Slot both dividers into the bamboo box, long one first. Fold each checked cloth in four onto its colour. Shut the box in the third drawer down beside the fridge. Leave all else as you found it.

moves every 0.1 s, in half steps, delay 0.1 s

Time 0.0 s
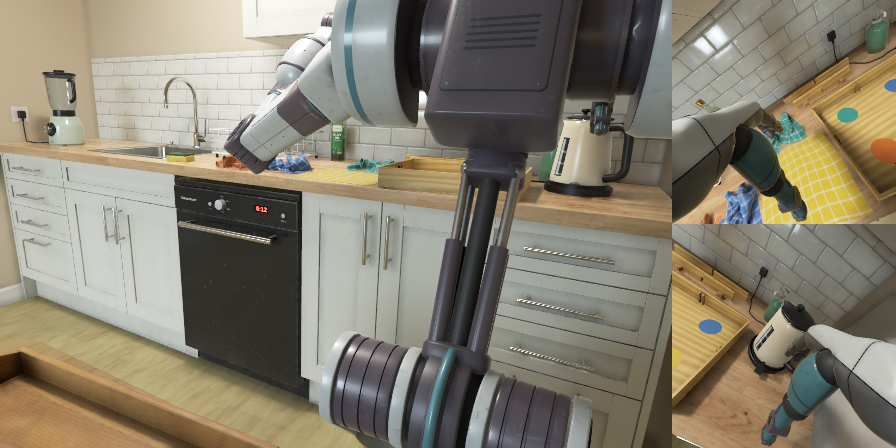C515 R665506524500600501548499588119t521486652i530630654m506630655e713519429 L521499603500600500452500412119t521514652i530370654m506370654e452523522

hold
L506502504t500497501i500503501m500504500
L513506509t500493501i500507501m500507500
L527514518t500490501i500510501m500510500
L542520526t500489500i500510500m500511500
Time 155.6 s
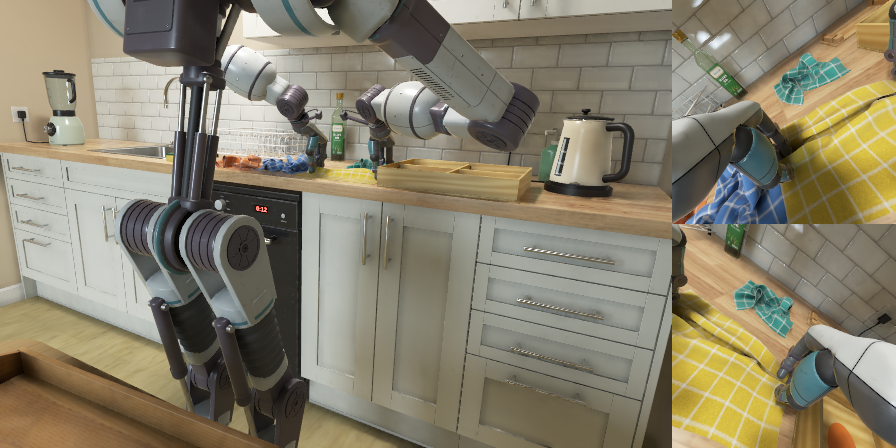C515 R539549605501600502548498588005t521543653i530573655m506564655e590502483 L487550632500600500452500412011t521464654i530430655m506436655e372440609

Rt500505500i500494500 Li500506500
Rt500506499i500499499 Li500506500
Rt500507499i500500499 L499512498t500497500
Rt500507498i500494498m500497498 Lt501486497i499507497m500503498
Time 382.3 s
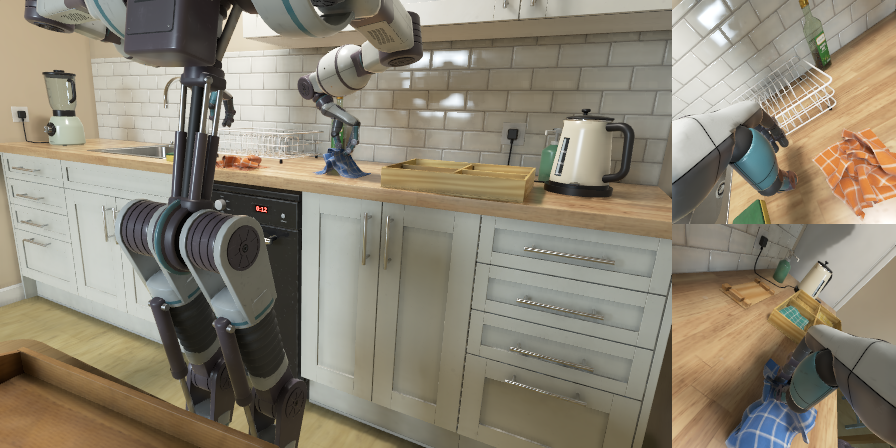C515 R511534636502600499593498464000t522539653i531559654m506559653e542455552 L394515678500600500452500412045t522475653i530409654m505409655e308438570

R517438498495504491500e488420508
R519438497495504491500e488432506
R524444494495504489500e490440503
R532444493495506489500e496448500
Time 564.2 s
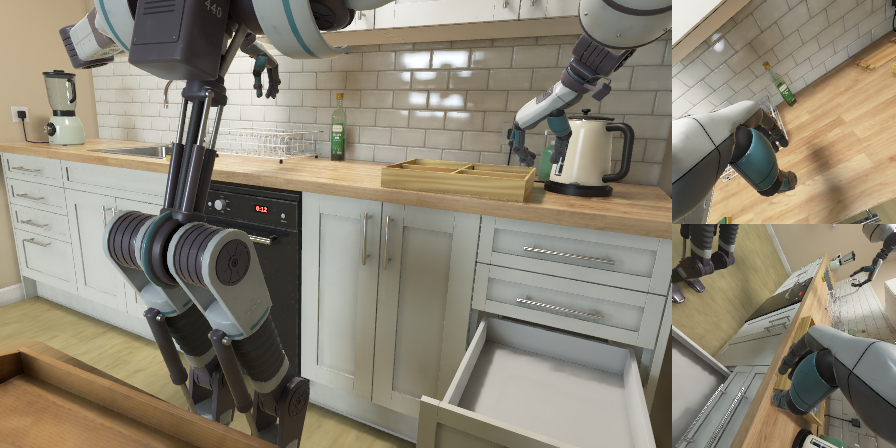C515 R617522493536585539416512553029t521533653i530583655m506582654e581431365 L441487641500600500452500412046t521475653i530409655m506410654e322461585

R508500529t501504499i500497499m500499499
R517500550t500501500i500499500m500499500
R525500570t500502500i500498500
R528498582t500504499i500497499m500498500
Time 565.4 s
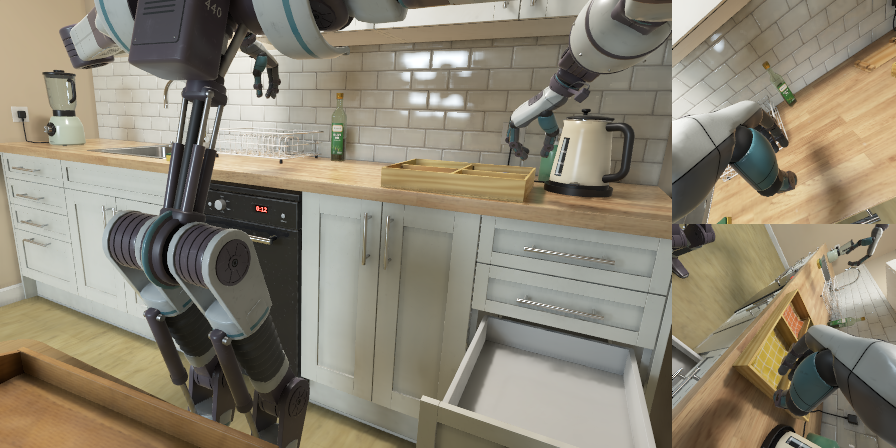C515 R630523533536585538416512553027t521534653i530581654m506581654e605450396 L442487641500600500452500412046t521475653i530409655m506410654e322461585

R521518550
R520520548
R520520548
R520520548e515522551
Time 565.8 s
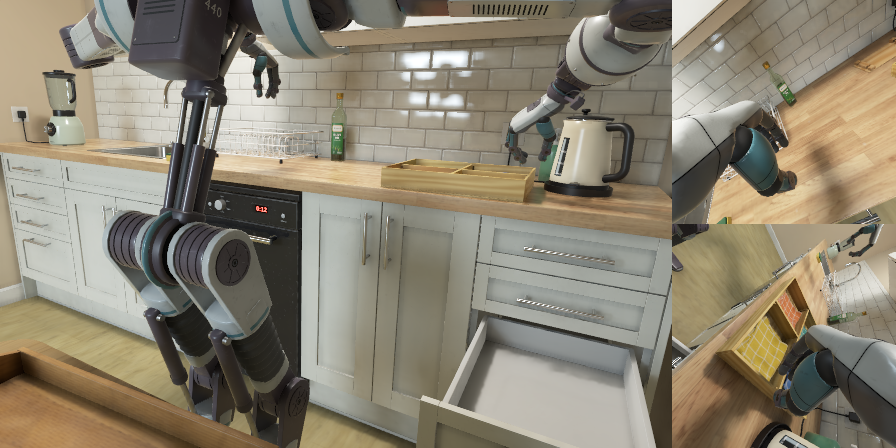C515 R635526545536585538416512553027t521534653i530581654m506581654e609457407 L441487641500600500452500412046t521475653i530409655m506410654e322461585

R520520548e513516547
R520518548
R517520543
R515512533
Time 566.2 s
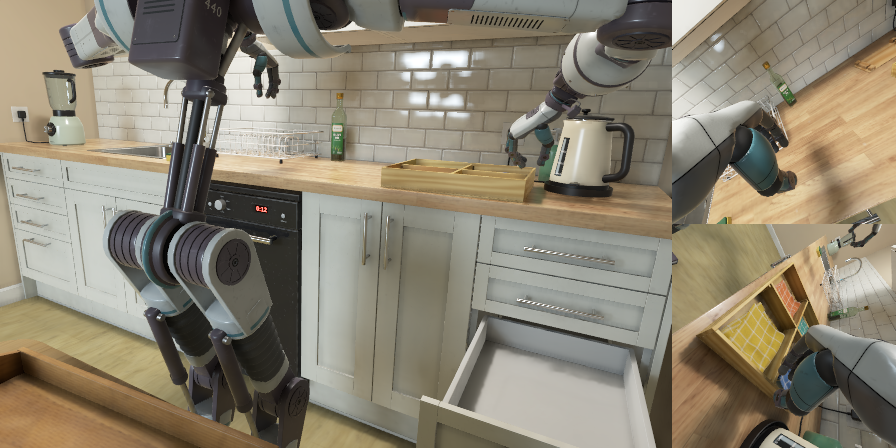C515 R639531555536585538416512553027t521534653i530581654m506581654e612461418 L442487641500600500452500412046t521475653i530409655m506410654e322461585

R508508520
hold
R501500502
hold
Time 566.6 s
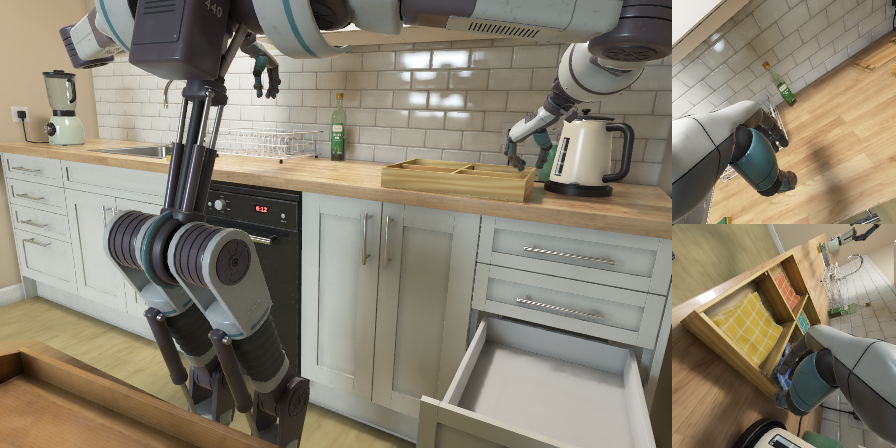C515 R641533561536585538416512553027t521534653i530581654m506581654e613464424 L442487641500600500452500412046t521475653i530409655m506410654e322461585

hold
R503502501
R505506502
R509510504
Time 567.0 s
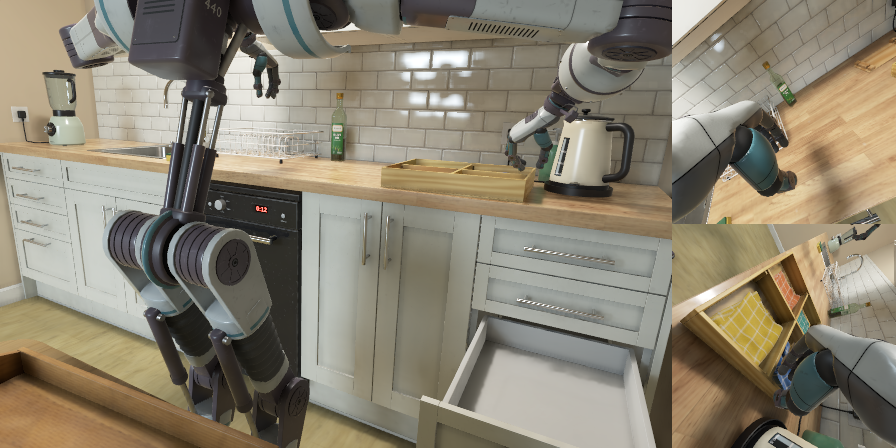C515 R642533561536585538416512553027t521534653i530581654m506581654e613464424 L441487641500600500452500412046t521475653i530409655m506410654e322461585

R513514507
R513518509
R513520509
R511522508
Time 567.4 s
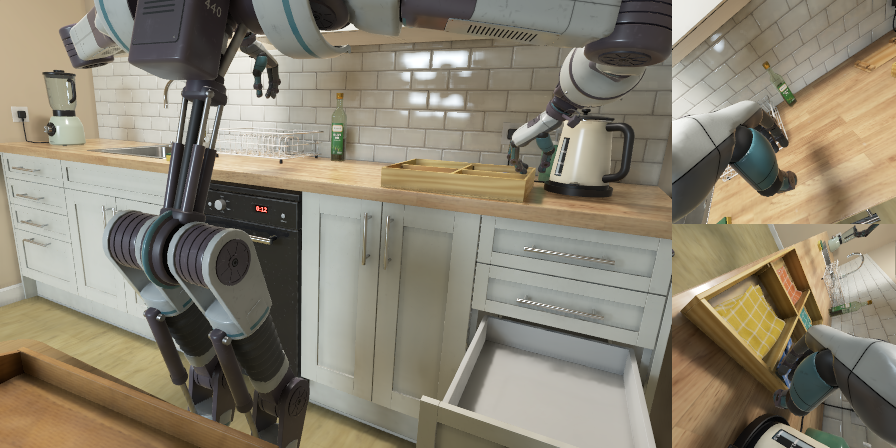C515 R644536562536585538416512553027t521534653i530581654m506581654e613466426 L441487641500600500452500412046t521475653i530409655m506410654e322461585

R508522507
R506522508
R505520509
R503516505
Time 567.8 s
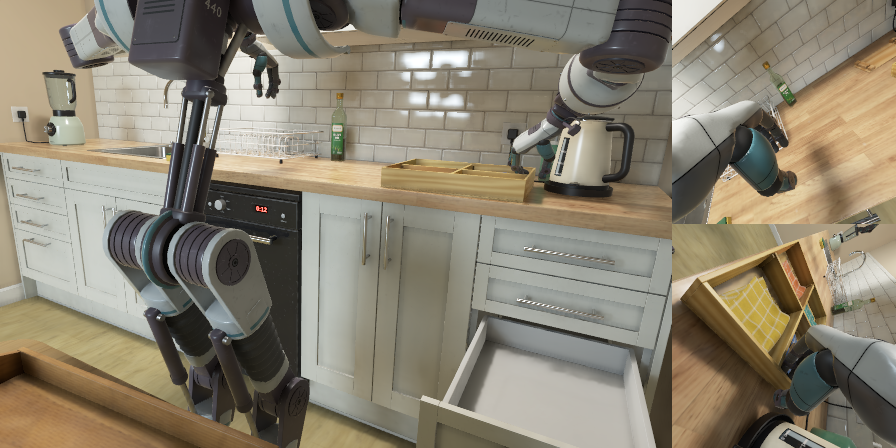C515 R646541564536585538416512553027t521534653i530581654m506581654e614468429 L441487641500600500452500412046t521475653i530409655m506410654e322461585

R502510504
hold
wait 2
Rt500503500i500498500m500497500
R498500501t500504500i500496500m500495500
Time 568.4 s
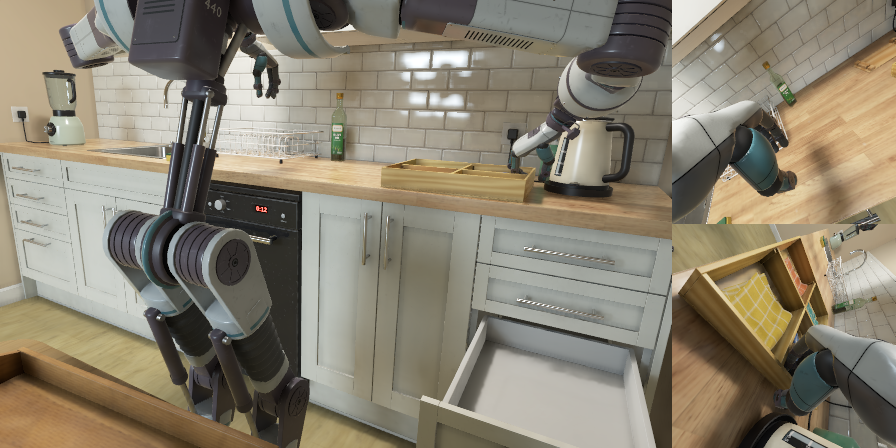C515 R646543565536585538416512553027t521534653i529581654m506581654e614469430 L441487641500600500452500412046t521475653i530409655m506410654e322461585

R496500502
R496500502t500503500i500496500m500495500
R496500502t500503500i501496500m500495500
Ri501496500m500495500
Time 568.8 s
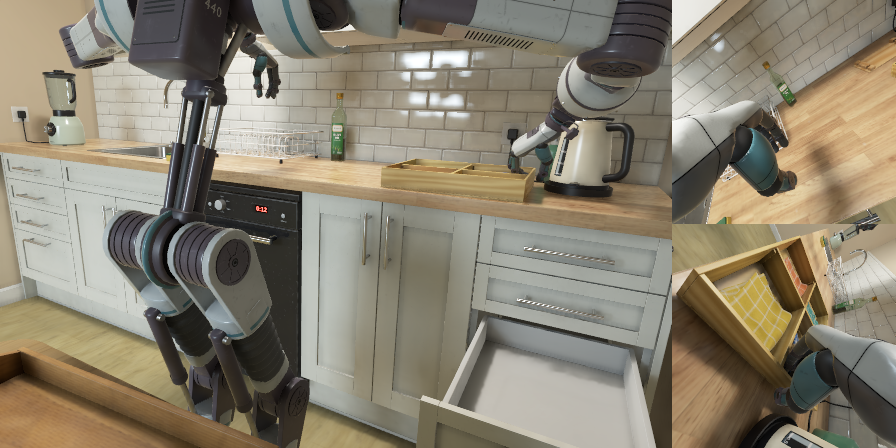C515 R646543565536585538416512553018t521538653i529578654m506576654e614469430 L441487641500600500452500412046t521475653i530409655m506410654e322461585

R496500502t500503500i500496500m500495500
Rt500503500i500495500m500498500
Rt500503500i500495500m500501500
R499500498t500503500i500495500
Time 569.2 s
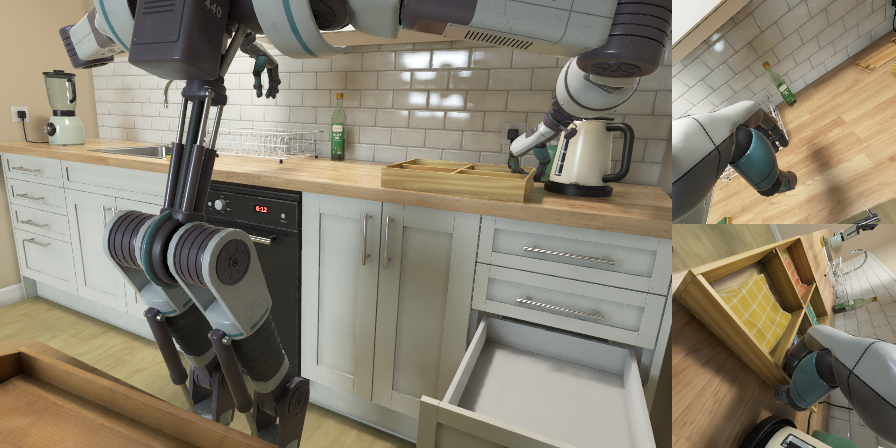C515 R645543566536585538416512553010t522542653i530573655m506571655e614469431 L441487641500600500452500412046t521475653i530409655m506410654e322461585

Rt500503501i500495500
Rt500503501i500500499
Rt500504500i500501499
R502502499t500505498i500494498m500498499
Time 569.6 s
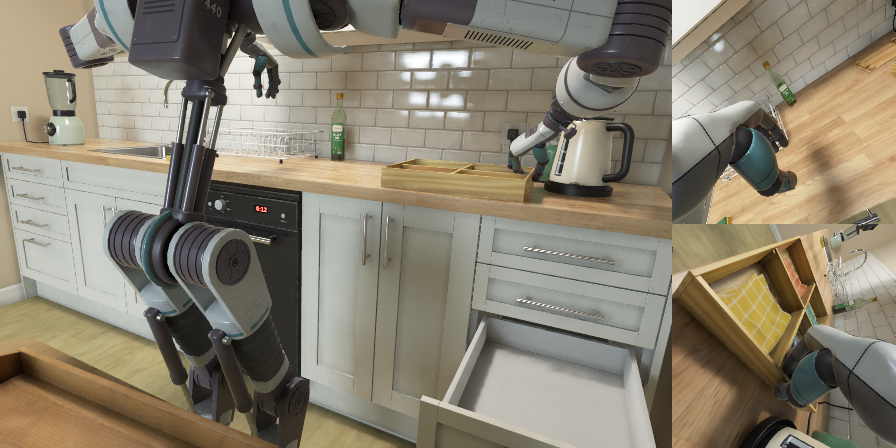C515 R645543566536585538416512553006t522545654i530570655m506573655e614469431 L441487641500600500452500412046t521475653i530409655m506410654e322461585

Rt501514495i500486497m500494498
Rt502523490i499480493m501492496
Rt503526489i499479491m501492496
Rt503527489m500493497
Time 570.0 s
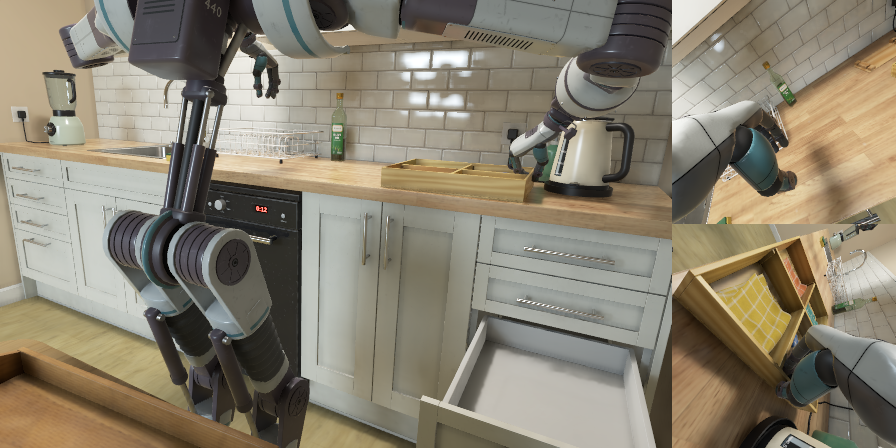C515 R645543566536585538416512553001t522547653i530568655m506569653e614469431 L441487641500600500452500412046t521475653i530409655m506410654e322461585

Rm500494498
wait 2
R497500495499502498500
R491500491499504498500
R483500484500508500500
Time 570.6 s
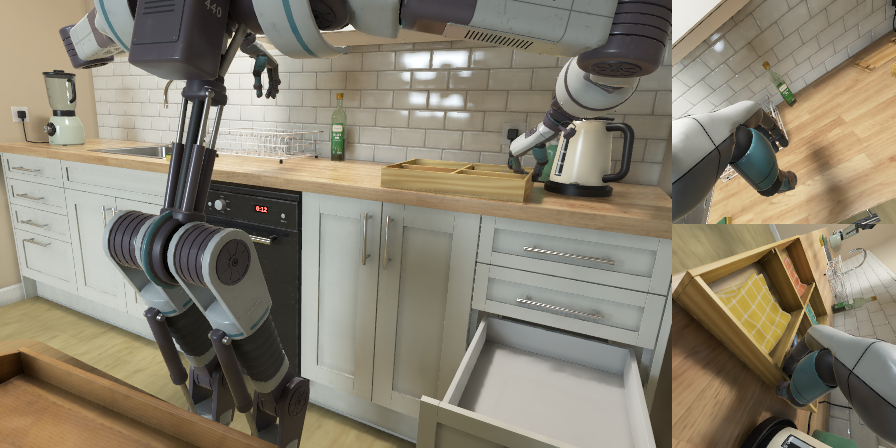C515 R645543565537585538417512554001t522547653i530567655m506568653e614469430 L442487641500600500452500412046t521475653i530409655m506410654e322461585

R476500479500510500500
R469500475499512498500
R467500474500514500500
R468500476500514500500
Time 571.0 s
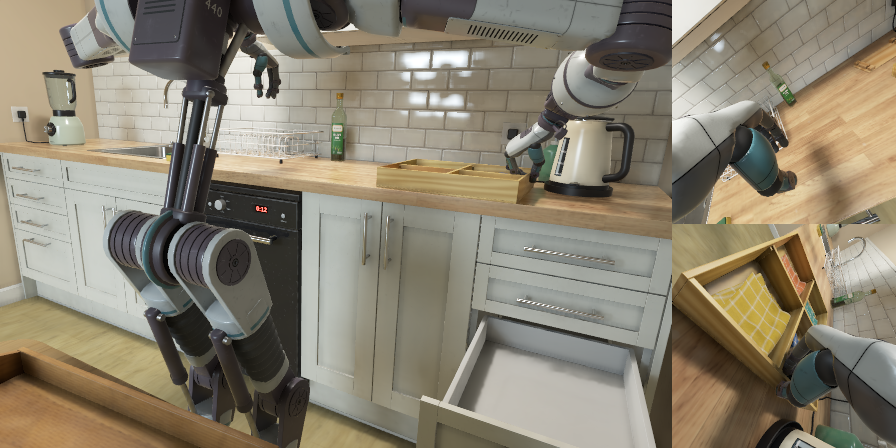C515 R641543561540585534422512561001t522547653i530567655m506568653e613467425 L442487641500600500452500412046t521475653i530409655m506410654e322461585

R468500476500512500500
R466500477500512500500
R465500475500514500500
R464498478500514500500
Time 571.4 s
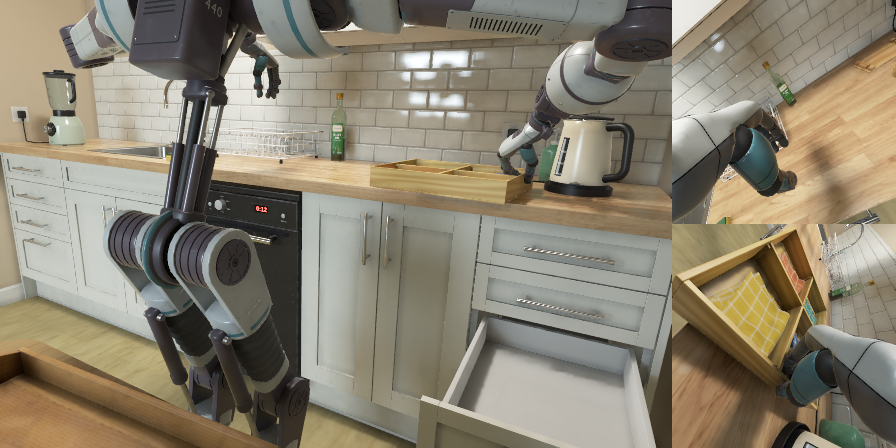C515 R635543556543585530428512569001t521547653i530567654m506569653e612464418 L442487641500600500452500412046t521475653i530409655m506410654e322461585

R464498478498512501500
R465498480500512500500
R465498480500514500500
R464498482500514500500t505528488i498482492
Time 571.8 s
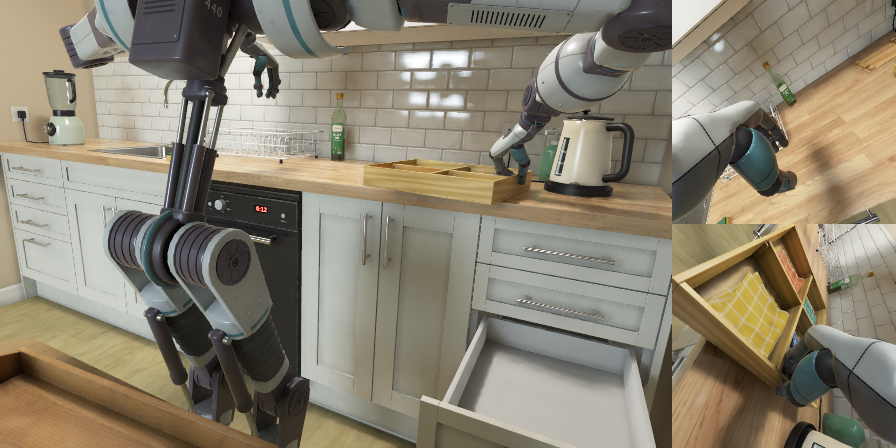C515 R628543551546585526435512575001t521547653i530567654m506569653e610461412 L442487641500600500452500412046t521475653i530409655m506410654e322461585

R462498483500512500500
R462498483500512500500
R463498485500514500500
R461496486500514500500
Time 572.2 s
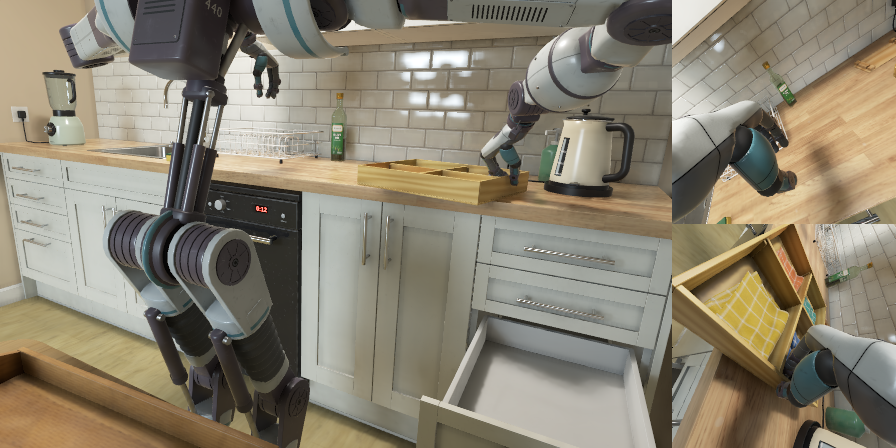C515 R621543546549585521444512582001t520546653i527566654m506569653e609459407 L442487641500600500452500412046t521475653i530409655m506410654e322461585

R461496486500512500500
R463496485500512500500
R463496485500514500500
R462496488500514500500
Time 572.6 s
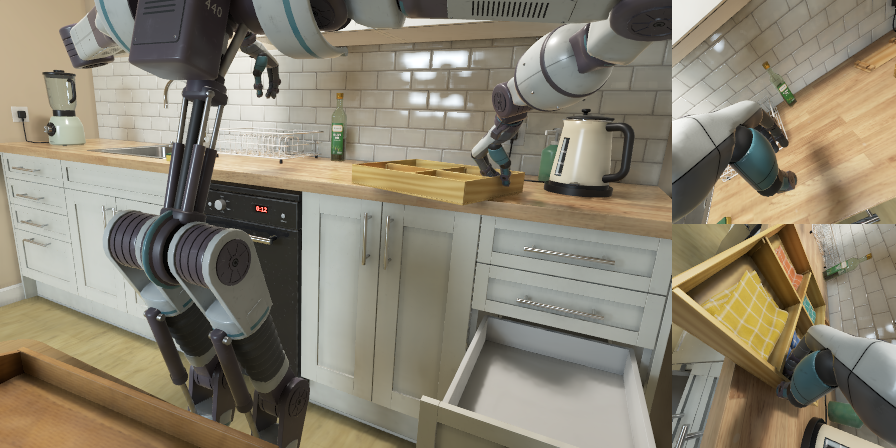C515 R615543543550585517451512586001t520546653i527566654m506569653e608458405 L442487641500600500452500412046t521475653i530409655m506410654e322461585

R461496489500514500500
R461496491500512500500
R461496491500512500500
R460496491500514500500
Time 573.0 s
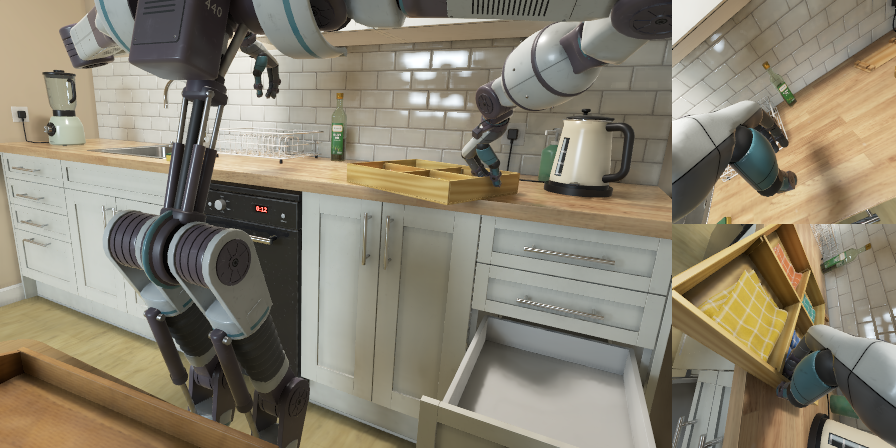C515 R607543540551585512459512590001t520546653i527566654m506569653e608457404 L442487641500600500452500412046t521475653i530409655m506410654e322461585

R461496493500514500500
R461496493500512500500
R461496493500512500500
R459496494500512500500
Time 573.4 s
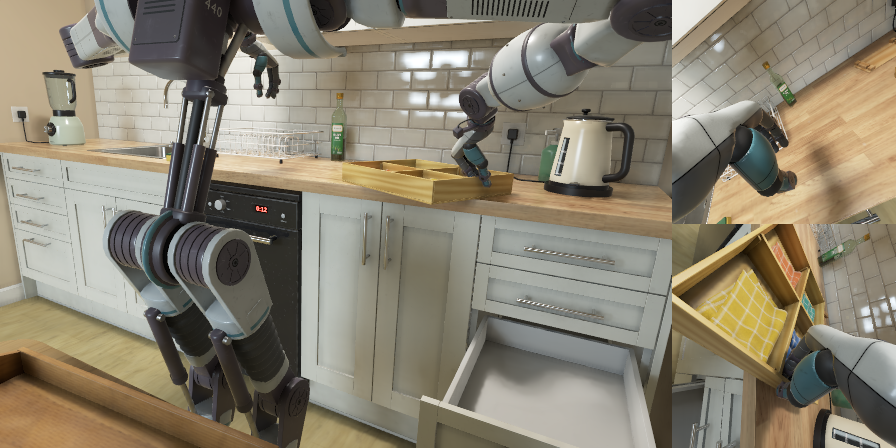C515 R600543537552585508467512594001t520546653i527566654m506569654e608458404 L442487641500600500452500412046t521475653i530409655m506410654e322461585

R459496494500514500500
R461496495500514500500
R466496495500512500500
R473496496500508500500
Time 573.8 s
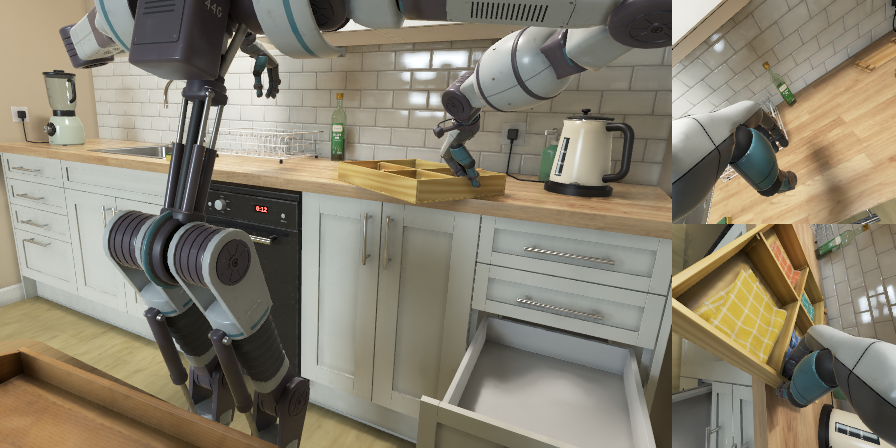C515 R592543536552585503476512596002t520546653i527566654m506570654e609460406 L442487641500600500452500412046t521475653i530409655m506410654e322461585

R483496497499506498500
R490496498
hold
hold
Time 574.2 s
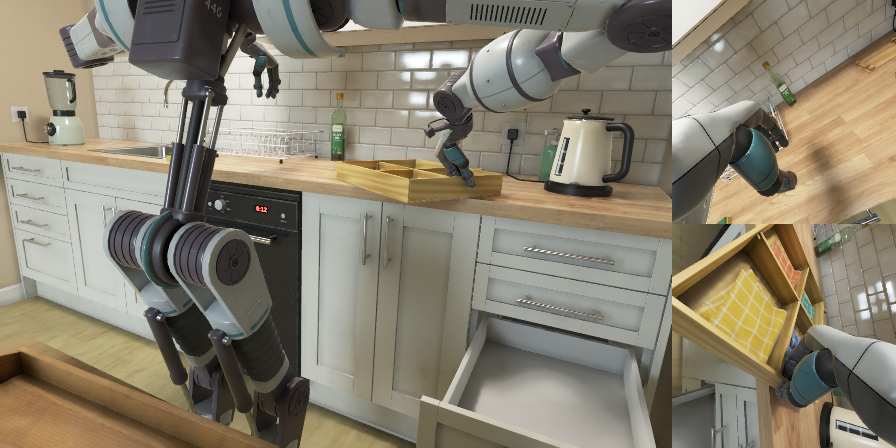C515 R589543535553585501478512597002t520546653i527566654m506570654e609461407 L442487641500600500452500412046t521475653i530409655m506410654e322461585

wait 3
Rt508529488i502483493 L500500500502502499500
L501498502502504499500
R498498501 L502498504504504498500
L504498503504504498500
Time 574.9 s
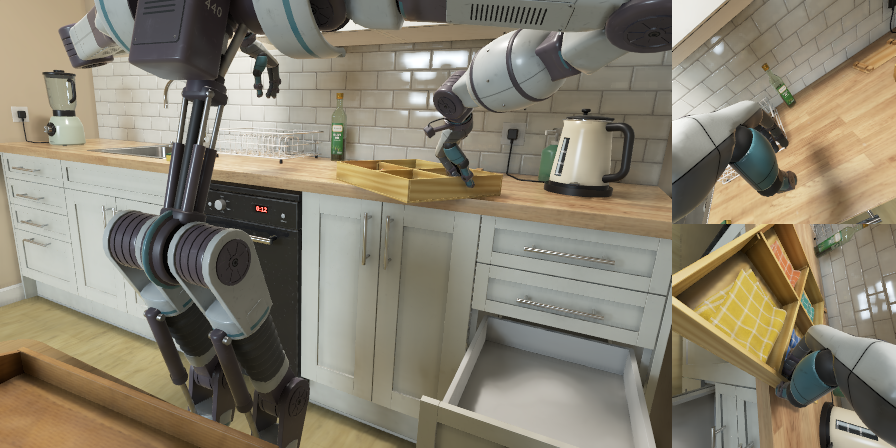C515 R589543535553585501479512597002t521546653i530566654m506570654e609461407 L442487641501600501450502413046t521475653i530409655m506410654e321461585

Rt506529488i499484494 L504498503505506497500e498510496
L505496504506508499500
L505496506508508498500
L506492508507510496500e495506496
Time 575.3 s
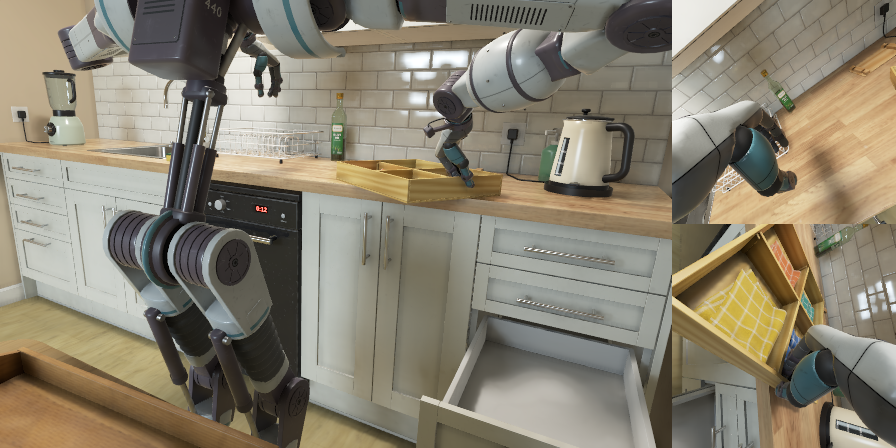C515 R589543535553585501479512597002t521546653i529566655m506570654e609461407 L443486642502600505447505416046t521475653i530409655m506410654e321462584

Re503494505 L506492508509510495500e497510495
L506492508510510497500e498510496
L506492508512512496500e494508492
L506492508513512495500e493510490
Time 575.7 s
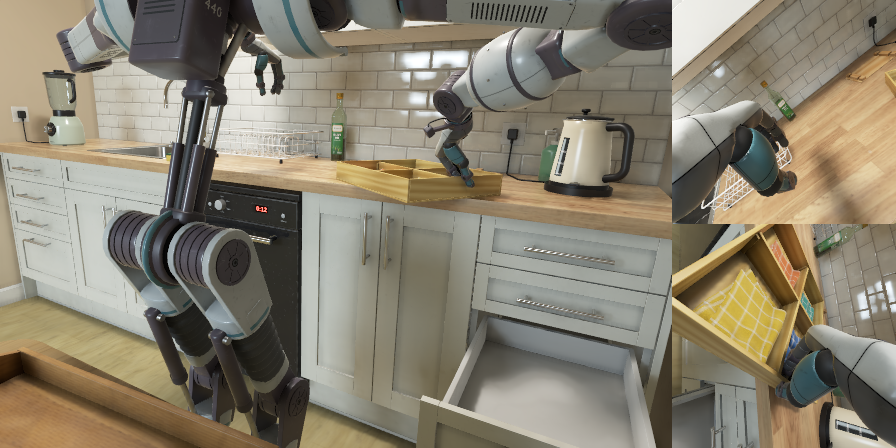C515 R589543535553585501479512597002t521546653i529566655m506570654e609460408 L445484644505599512440512421046t521475653i530409655m506410654e320464583

L506488508514514497500e494510492
L507486510516514496500e494510492
L508486512516514496500e494510492
L507484510519514497500e493510490
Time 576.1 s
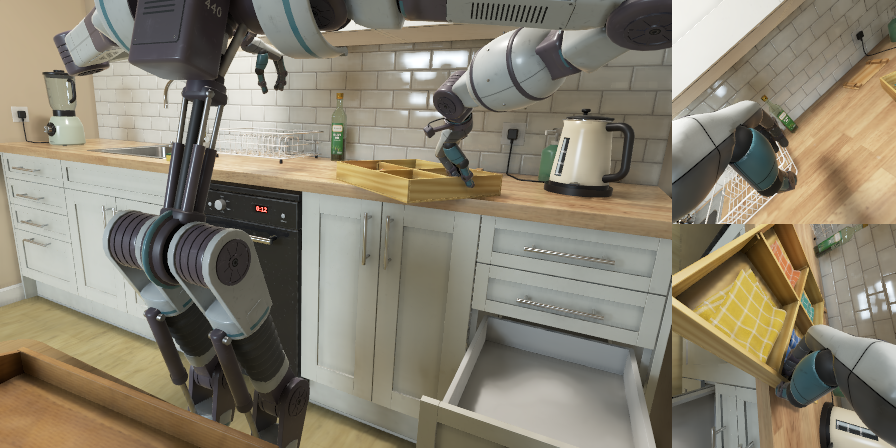C515 R589543535553585501479512597002t521546653i529566655m506570654e609460408 L447481647509597523432523430046t521475653i530409655m506410654e319466581

L505482511521516498500e492510488
L505480511521516498500e490512489
L504480512521516498500e489512488
L504478512523516497500e488512486
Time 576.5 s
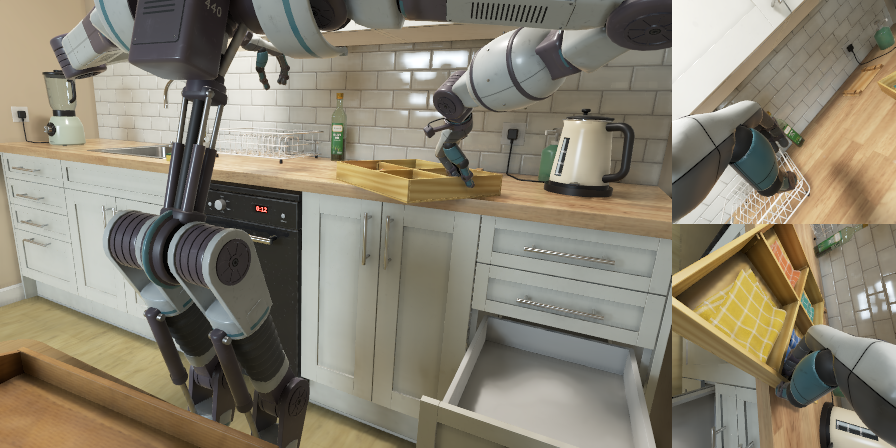C515 R589543535553585501479512597002t521546653i529566655m506570654e609460408 L448477650514592537425534444046t521475653i530409655m506410654e317469579

L502472513526514498500e488510486
L501474511529514499500e488510486
L501470511529516499500e487510484
L500468509531516500500e490510485
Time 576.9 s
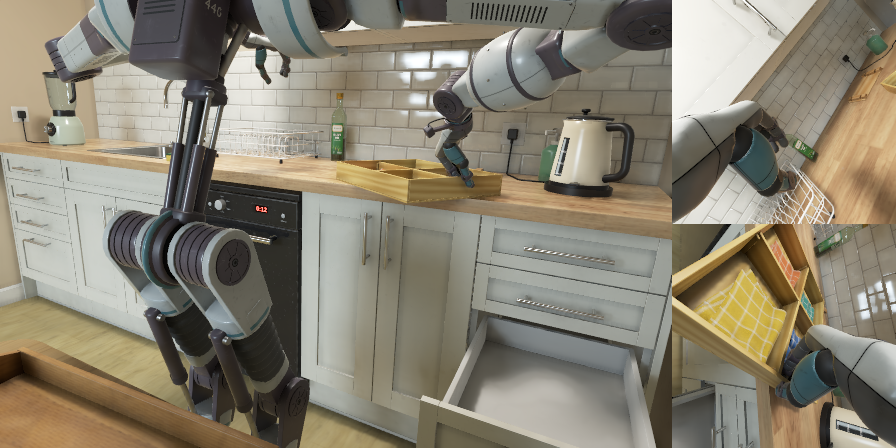C515 R589543535553585501479512597002t521546653i529566655m506570654e609460408 L449471653519584551420544458046t521475653i530409655m506410654e316471577

L498466510531514500500e487510484
L496468509532514501500e486512482
L495462507537514501500e486508480
L494460505537512501500e486504480
